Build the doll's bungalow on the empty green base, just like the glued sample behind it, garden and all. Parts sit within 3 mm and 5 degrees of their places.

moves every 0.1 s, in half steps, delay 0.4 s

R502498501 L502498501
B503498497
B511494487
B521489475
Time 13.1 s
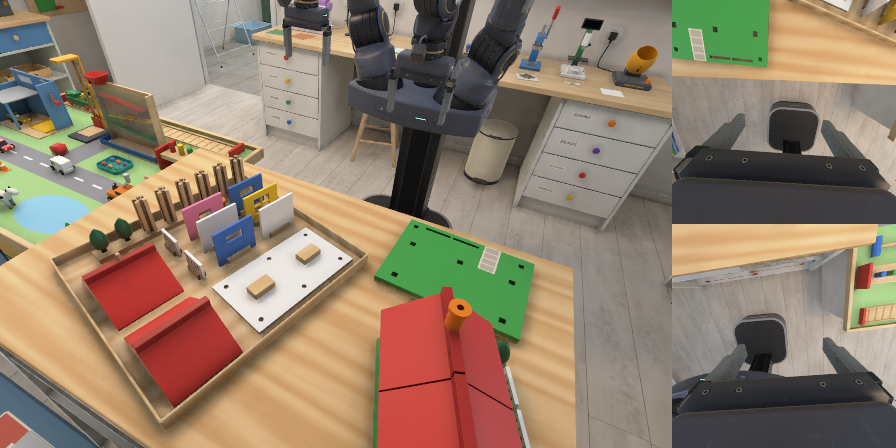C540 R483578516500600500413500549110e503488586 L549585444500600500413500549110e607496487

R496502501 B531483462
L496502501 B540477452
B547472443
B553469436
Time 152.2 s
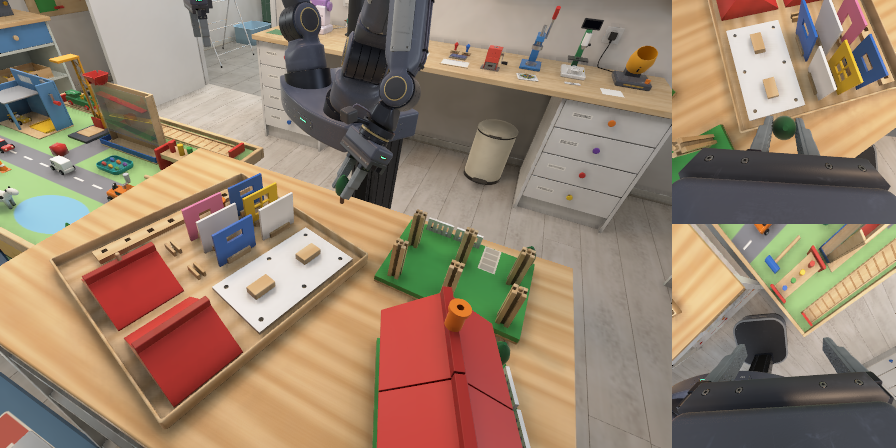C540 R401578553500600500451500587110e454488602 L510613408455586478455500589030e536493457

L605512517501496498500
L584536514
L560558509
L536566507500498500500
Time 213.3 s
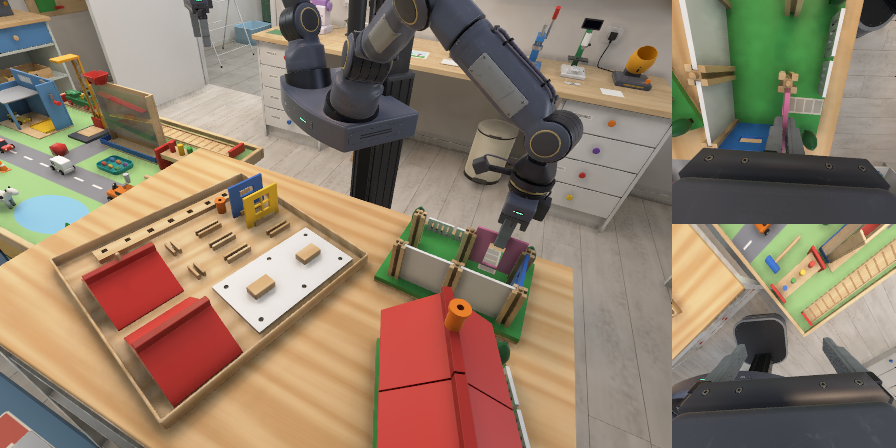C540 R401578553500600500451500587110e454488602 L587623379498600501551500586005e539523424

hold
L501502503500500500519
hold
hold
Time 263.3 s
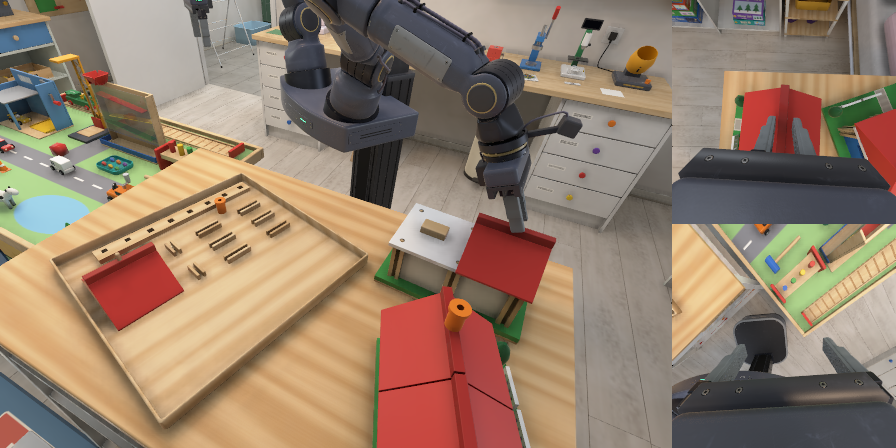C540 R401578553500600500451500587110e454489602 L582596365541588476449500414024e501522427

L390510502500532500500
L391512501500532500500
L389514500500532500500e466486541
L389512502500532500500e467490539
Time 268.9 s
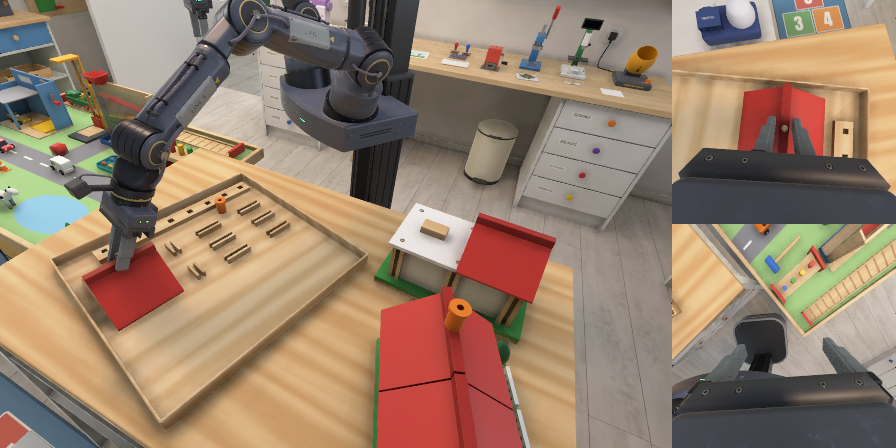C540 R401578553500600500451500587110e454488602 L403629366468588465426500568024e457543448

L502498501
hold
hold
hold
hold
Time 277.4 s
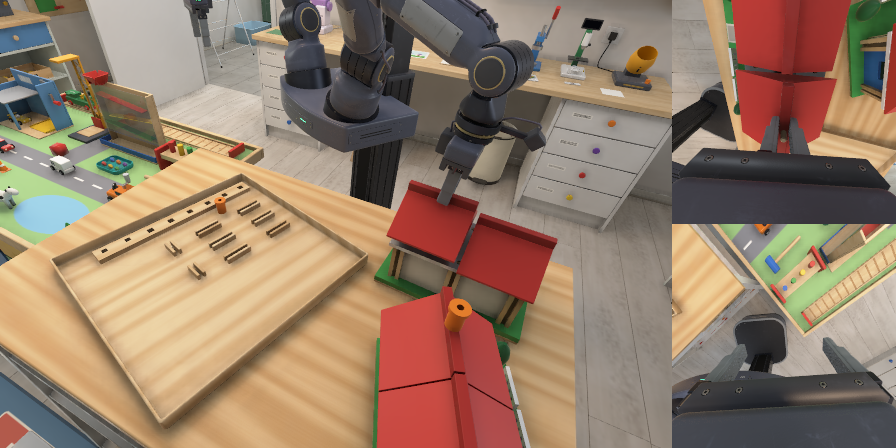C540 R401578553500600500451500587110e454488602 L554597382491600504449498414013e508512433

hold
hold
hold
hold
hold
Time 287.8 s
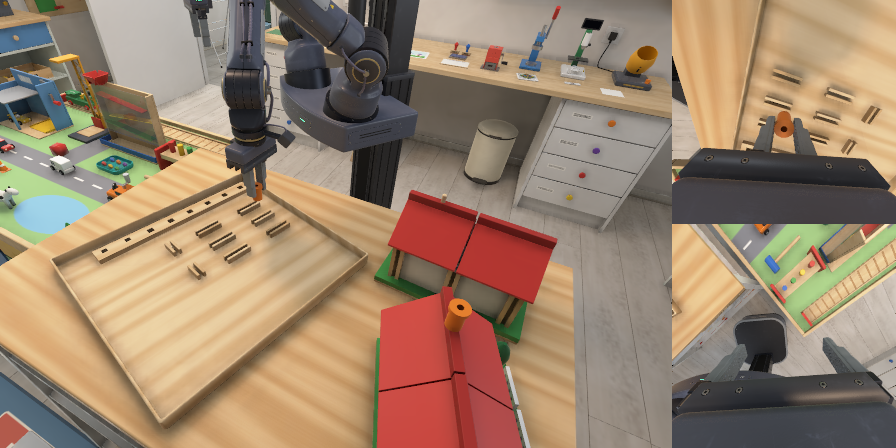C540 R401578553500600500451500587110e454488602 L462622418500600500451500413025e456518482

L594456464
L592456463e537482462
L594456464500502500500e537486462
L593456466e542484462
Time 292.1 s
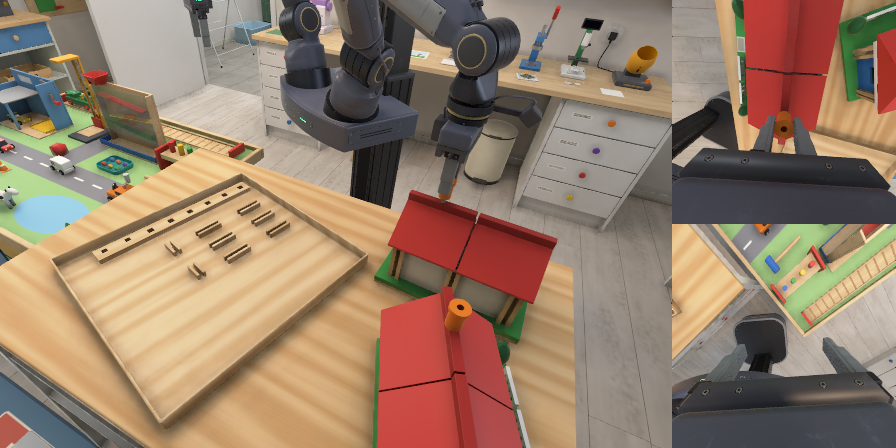C540 R401578553500600500451500587110e454488602 L553592383501600500449500414025e504507438

L501512503
L501514503
L501510503
hold
hold
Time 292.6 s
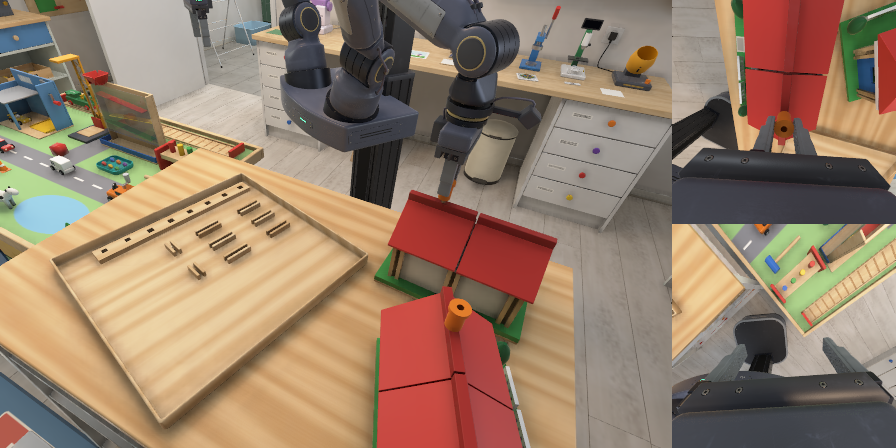C540 R401578553500600500451500587110e454488602 L554593383501600500449500414025e504507438

hold
L501500503500500500516
hold
hold
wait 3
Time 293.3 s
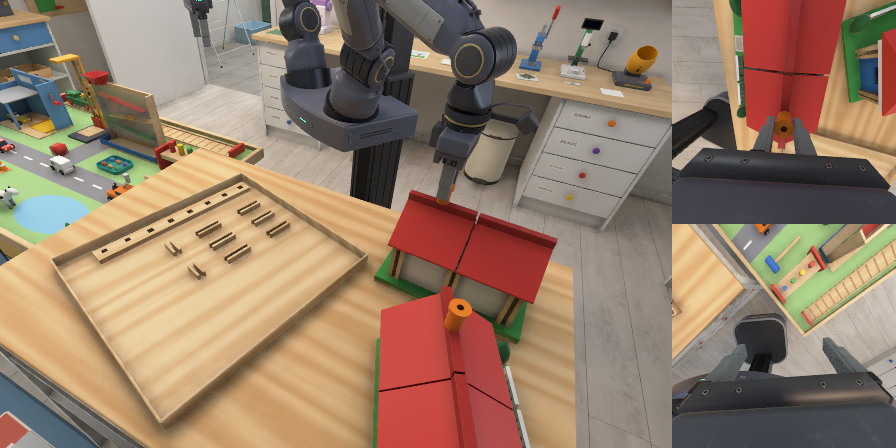C540 R401578553500600500451500587110e454488602 L554594383501600500450500414025e504508437

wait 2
L502478501498500499529
L501456503
L499436508e502480524
L495426519e498474533
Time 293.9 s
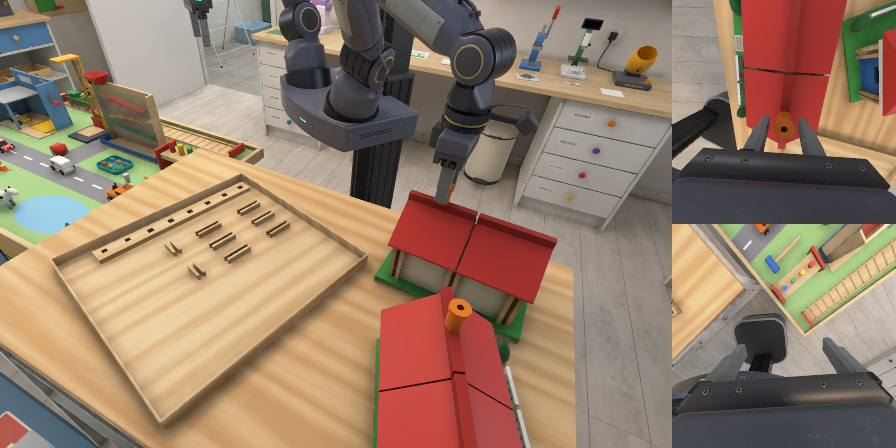C540 R401578553500600500451500587110e454488602 L554595383501600500450500414041e504508437

L487430546e494458557
L481442576e488450579
L477458598e474454588
L474468606e456470584
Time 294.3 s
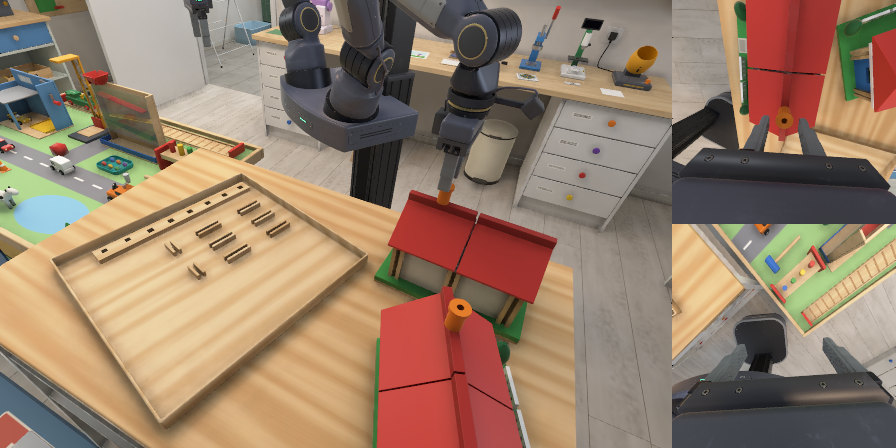C540 R401578553500600500451500587110e454488602 L554587383501600499450500414041e504505441

L475472604502500501500e442488572
L476474595
L480478582
L484482567
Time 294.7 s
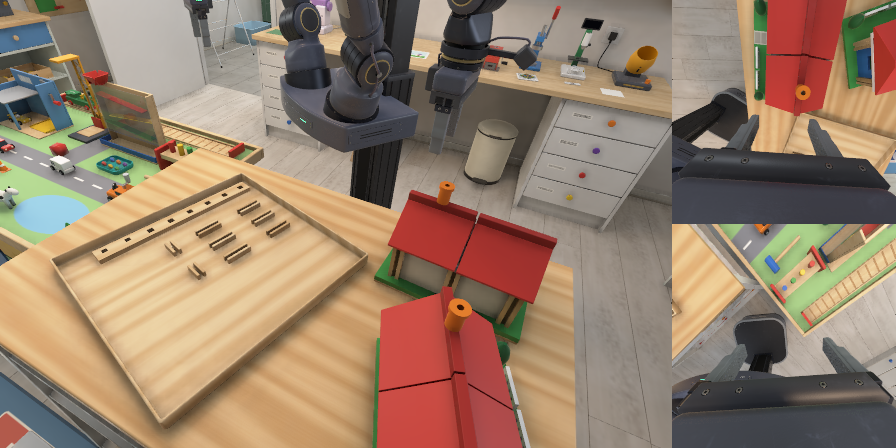C540 R401578553500600500451500587110e454489602 L550574397501600499450500414070e501496456

L489488547
L493492531
L498496518
hold
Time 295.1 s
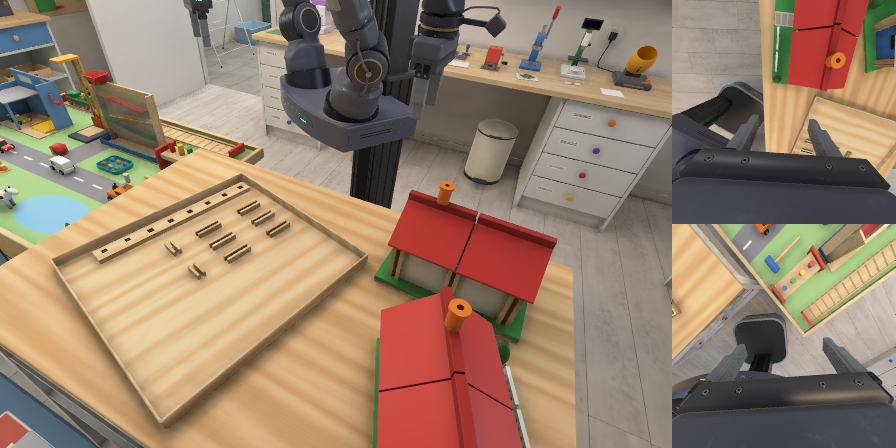C540 R401578553500600500451500587110e454489602 L544569417501600499450499414070e489495470

hold
hold
hold
hold
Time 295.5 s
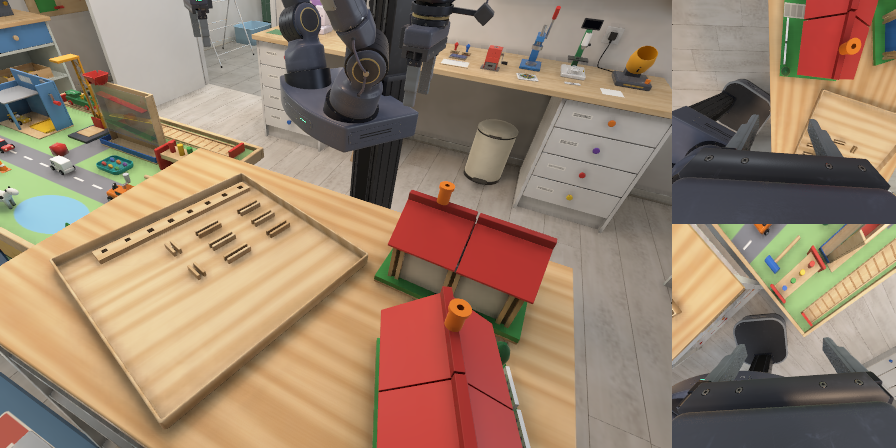C540 R401578553500600500451500587110e454489602 L542567424501600499450500414070e484496475

L504500499
hold
hold
hold
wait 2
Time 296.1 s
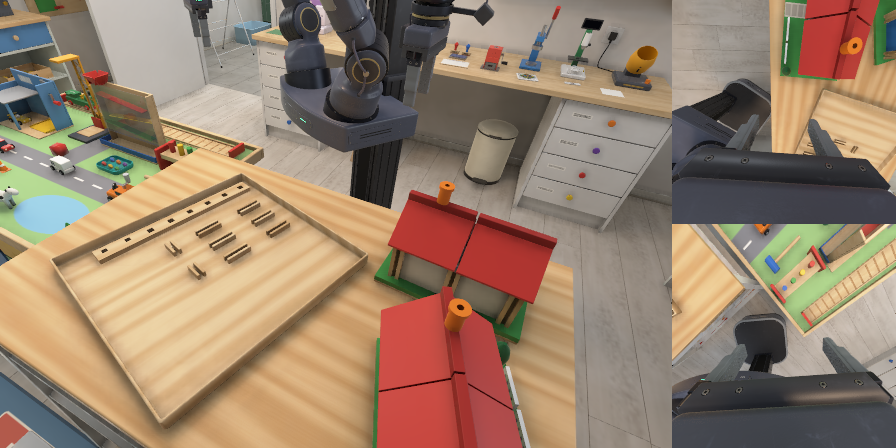C540 R401578553500600500451500587110e454489602 L542567424501600500450500414070e484496475

hold
hold
hold
hold
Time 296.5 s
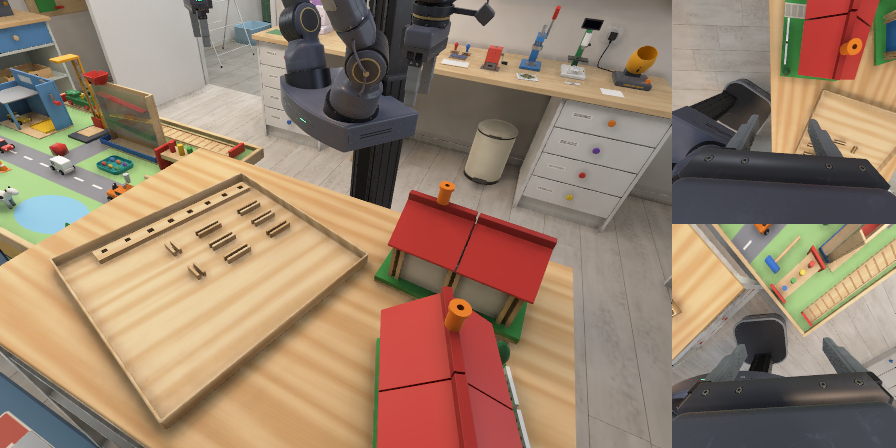C540 R401578553500600500451500587110e454489602 L543567424501600500450500414070e484496474

hold
hold
hold
hold
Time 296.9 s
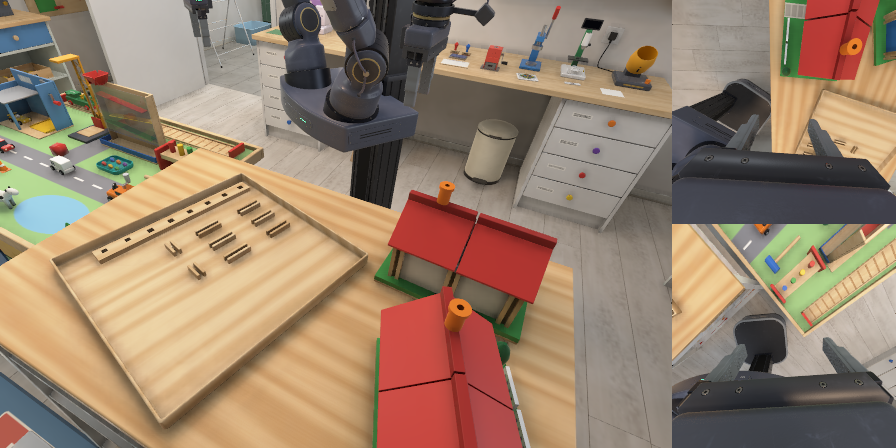C540 R401578553500600500451500587110e454489602 L543567424501600500450500414070e484496474

done
